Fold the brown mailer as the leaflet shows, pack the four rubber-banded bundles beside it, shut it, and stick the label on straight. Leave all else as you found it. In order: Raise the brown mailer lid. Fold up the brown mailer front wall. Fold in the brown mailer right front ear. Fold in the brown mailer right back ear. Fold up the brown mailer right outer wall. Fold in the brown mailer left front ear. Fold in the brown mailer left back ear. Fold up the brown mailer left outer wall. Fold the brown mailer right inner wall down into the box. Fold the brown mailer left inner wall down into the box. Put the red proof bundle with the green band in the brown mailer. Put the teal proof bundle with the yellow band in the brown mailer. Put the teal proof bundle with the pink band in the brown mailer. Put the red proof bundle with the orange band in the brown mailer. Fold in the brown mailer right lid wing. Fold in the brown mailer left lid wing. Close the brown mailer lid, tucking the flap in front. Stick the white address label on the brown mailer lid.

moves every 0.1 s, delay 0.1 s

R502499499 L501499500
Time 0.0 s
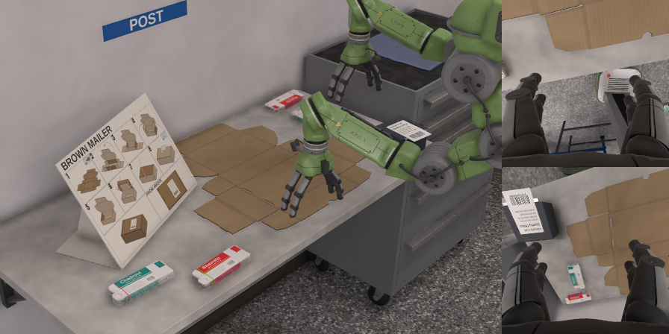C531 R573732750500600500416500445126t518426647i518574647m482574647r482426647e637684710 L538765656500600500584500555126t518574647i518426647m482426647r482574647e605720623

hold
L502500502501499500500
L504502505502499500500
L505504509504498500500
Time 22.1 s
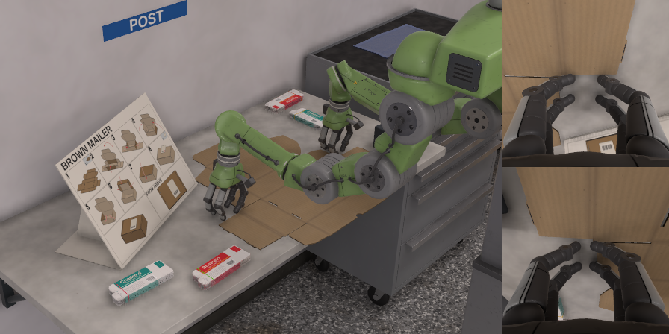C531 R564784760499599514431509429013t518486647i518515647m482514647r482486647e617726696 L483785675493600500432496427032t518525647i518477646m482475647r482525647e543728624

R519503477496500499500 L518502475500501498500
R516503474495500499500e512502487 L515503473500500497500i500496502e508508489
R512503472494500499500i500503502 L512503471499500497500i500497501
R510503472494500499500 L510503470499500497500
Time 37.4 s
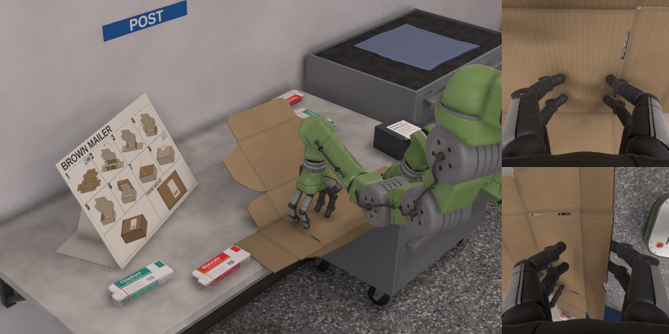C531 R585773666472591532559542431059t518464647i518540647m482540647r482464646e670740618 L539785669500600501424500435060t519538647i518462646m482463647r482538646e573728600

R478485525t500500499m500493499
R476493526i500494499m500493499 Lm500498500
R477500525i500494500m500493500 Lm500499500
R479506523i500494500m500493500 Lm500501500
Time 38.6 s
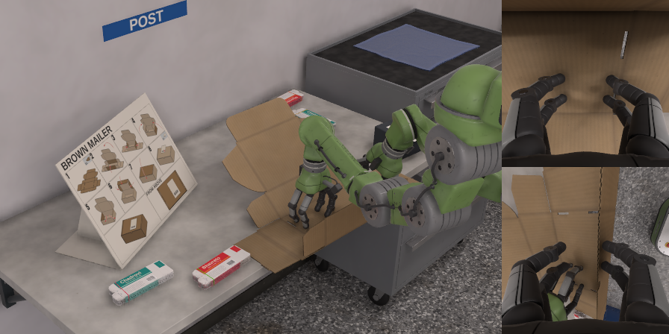C531 R577766675472591532559542431053t518464646i518533646m482533646r482464646e659738623 L539785669500600501424500435060t518538647i518462646m482462647r482538647e573728600

R518489477i500503500
R515482481m500502500
R509486488m500503500
R504494495m500503500
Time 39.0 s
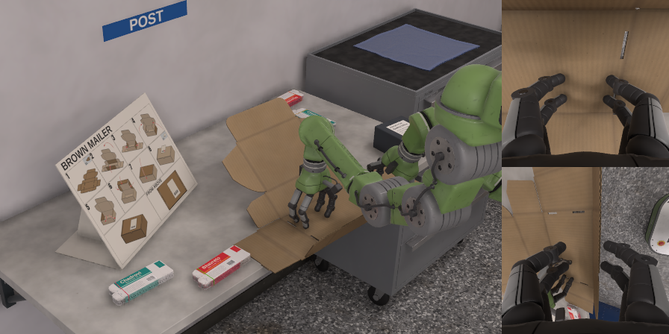C531 R585763666472590532559543431055t518464646i518535646m482533646r482464646e667737619 L539785669500600501424500435060t518538647i518462646m482462647r482538647e573728600

hold
hold
Rm500501500 Li500501501
hold
R501502493501499501500t500505500i500495500m500494500r500505500
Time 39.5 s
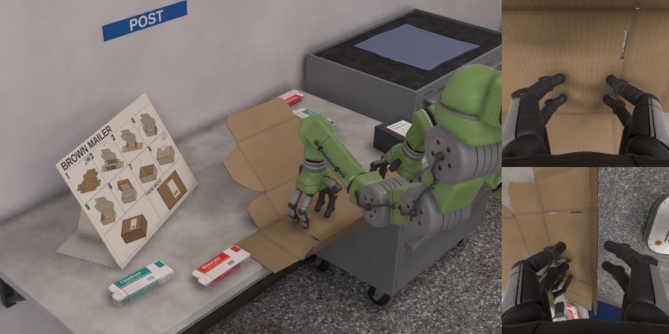C531 R586761665472591532559542431056t518464646i518536646m482535646r482464646e667737619 L539785669500600501424500435060t518538647i518462646m482462647r482538647e573728600

R505505482504498503500t500511500i500489500m500489500r500511500
R504511480505498504500t500511500i500488500m500488500r500512500 Lr500501501
R499517491t500503499i500494499m500494499r500506499
R496517500t500514496i500480494m500480494r500520494
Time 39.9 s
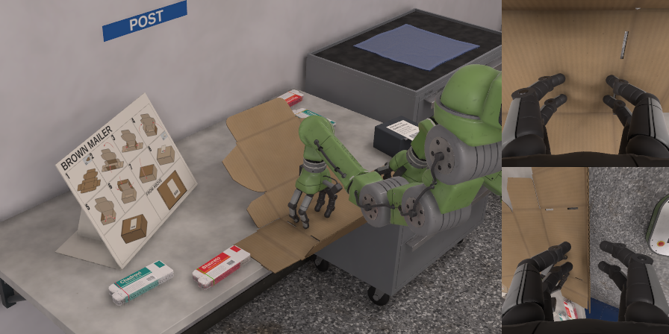C531 R587763660469588535559547434038t518473646i518527646m482527647r482473647e674739616 L539785669500600501424500435060t518538647i518462647m482462647r482538647e573728600

R497509502t500503500i500498500m500498500r500502500 Li500500501
Rt500508498i500488497m500488497r500512497
Rt500496502i500507503m500507503r500493503
Rm500506502
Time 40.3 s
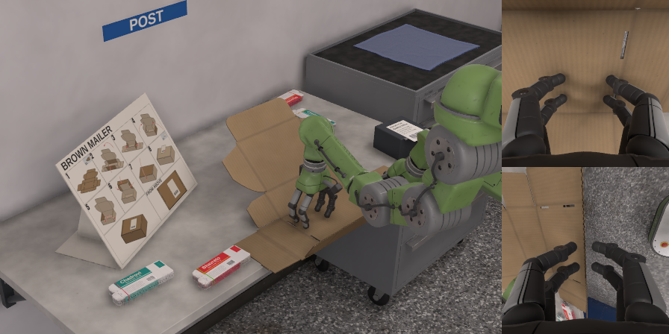C531 R586768660468588536559548435021t518480645i518517644m482517645r482483645e674740616 L539785669500600501424500435060t518538647i518462647m482462647r482538647e573728600

R499502501t500500502i500501502m500500502r500499502
R497507503i500497501m500497501r500503501
R496511504t500504500
R495511505t500504500i500496500m500495500r500505500
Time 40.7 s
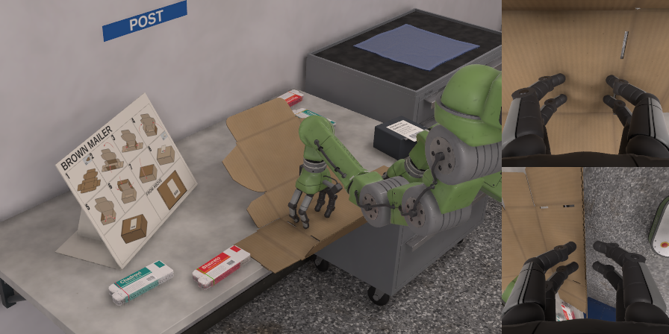C531 R585769661468588535559548434022t518480646i518519646m482518647r482481646e674740616 L539785669500600501424500435060t518538647i518462647m482462647r482538647e573728600

R495512505t500504500i500495500m500495500r500505500
R495511505t500504500i500495500m500495500r500505500
R496509503t500504500i500495500m500495500r500505500
R499504501499500499500t500504500i500495500m500495500r500505500 Lr500501500
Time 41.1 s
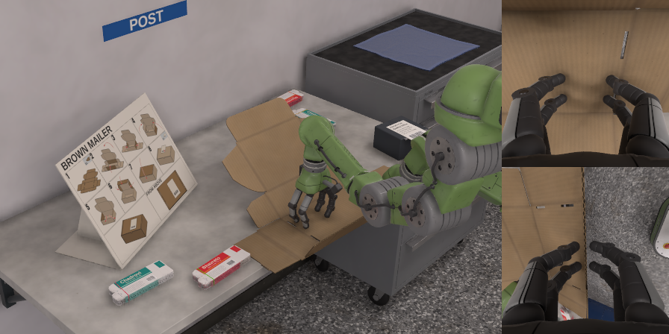C531 R583774663468588536559548434012t518485646i518514647m482513647r482487647e673742617 L539785669500600501424500435060t518538647i518462647m482462647r482538647e573728600

Rt500504500i500495500m500495500r500505500
R500499500500500500500t500504500i500495500m500495500r500505500
Rt500504500i500495500m500495500r500505500
Rt500504500i500499499m500499499r500501499 Lt501500500r500501501
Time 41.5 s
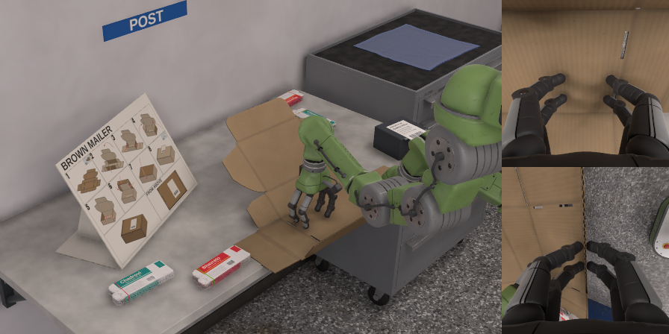C531 R583775664469588535559547434002t518490646i518508647m482508647r482491647e672742617 L539785669500600501424501435060t518538647i518462647m482462647r482538646e573728600

Rt500501500i500497499m500496499r500504499 L502502496
Rt500510495i500483492m500482491r500518491 L502490496
Rt500519488i500469481m500468480r500531481 L502484497
Rt500526483i500462473m500461471r500539472 L501486500r500499500
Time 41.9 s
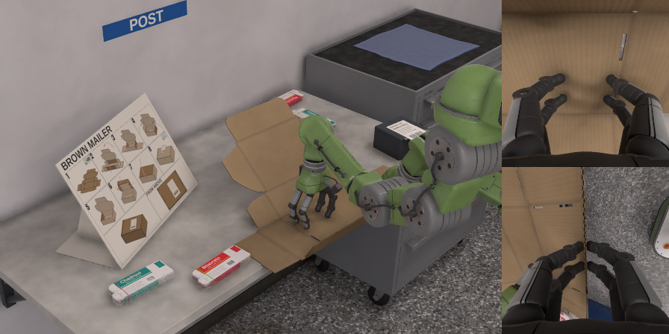C531 R583775664469588535559547434000t518492646i518507647m482507647r482493647e672742617 L540784668500600500424500435060t519538647i518462647m482462647r482539647e574728599

Ri500464474m500462473 Li500500499
Rt500524485
Rr500537473
R500500499
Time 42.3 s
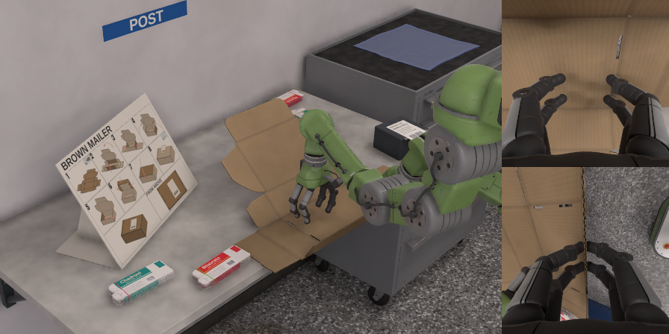C531 R583775664469588535559547434000t518493645i518506646m482506646r482494646e672742617 L540781668500600500424500435060t519538647i518462647m482462647r482538647e574727600

hold
L501500499
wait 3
B502496503
B508485513
B515471524
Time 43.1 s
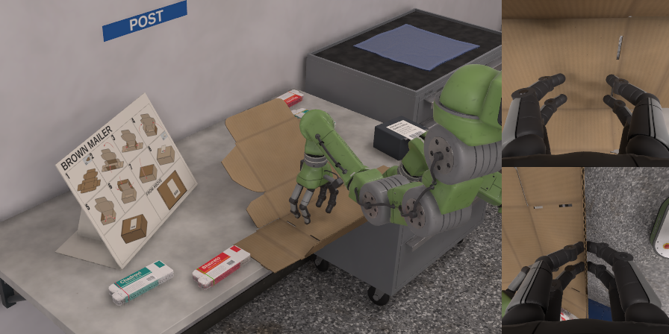C531 R583775664469588535559547434000t518494645i518506646m482506646r482494646e672742617 L540781668500600500424500435060t519538647i518462647m482462647r482538647e574727600

B520462531
L503501506 B520463530
B514474521
hold
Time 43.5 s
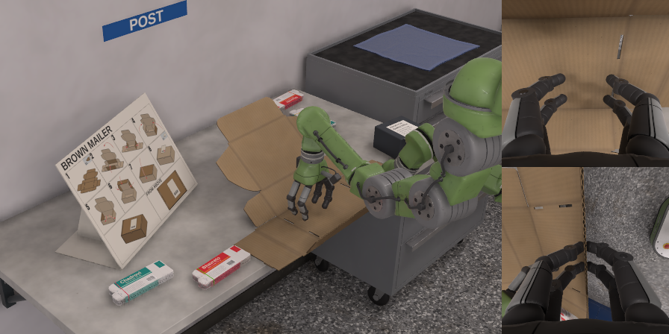C531 R581775673466588532564547439000t518493645i518506646m482506646r482494646e674742633 L538781674500600500429500429060t519538647i518462647m482462647r482538647e577727608

hold
hold
hold
hold
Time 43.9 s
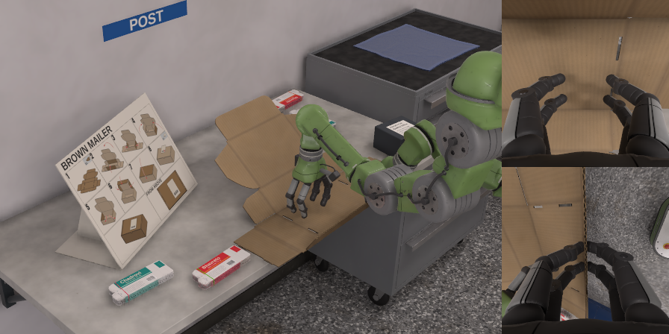C531 R580775674466588532565547440000t518494645i518506646m482506646r482494646e674742637 L537781674500600500430500428060t519538647i518462647m482462647r482538647e578727609

hold
hold
hold
hold
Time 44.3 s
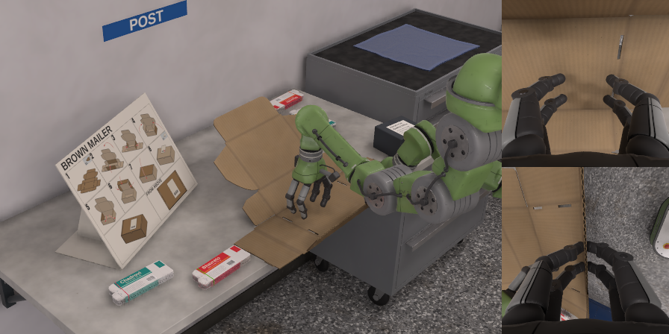C531 R581775675465588532565547440000t518493645i518506646m482506646r482494646e674742636 L537781676500600499430500428060t519538647i518462647m482462647r482538647e577727610

hold
R501499492500502500500 L502498497501501500500
R502500489500503500500 L503499497
R502500492500503500500 L505506496
